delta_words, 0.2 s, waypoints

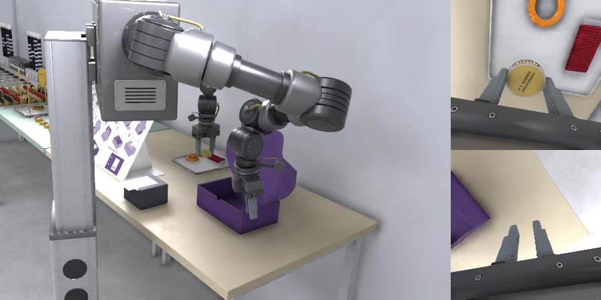R 108 574 1170, 16 98 9, 24 5 -97, 24. L -47 643 1843, 0 100 0, 80 0 60, 57. Base. Camera 716, 2 32 95, 100 -6 0

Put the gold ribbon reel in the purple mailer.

R right 0 L down 1 tipaway 0 close 4
